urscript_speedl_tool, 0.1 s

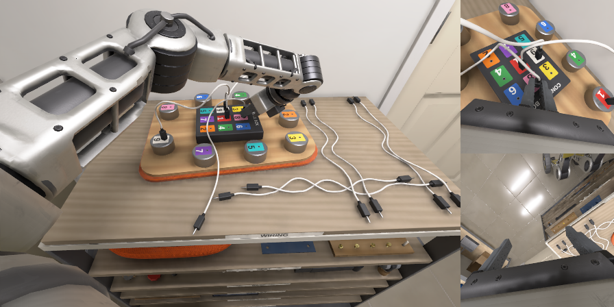R 475 132 22, 0 100 0, -90 0 44, 110. L 47 331 524, -51 72 47, 68 0 73, 12. Base. Head 26 43. Camera 425, 0 69 72, 100 0 0

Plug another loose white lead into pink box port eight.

speedl(in_tool([0.000, 0.000, 0.000, 0.00, 0.00, 0.00]), a=5) # right
rq_move(0) # right
speedl(in_tool([0.000, 0.000, 0.000, 0.01, 0.02, 0.01]), a=5) # left
rq_move(202) # left
set_base([0.000, 0.000, 0.00])
set_head([0.00, 0.00])
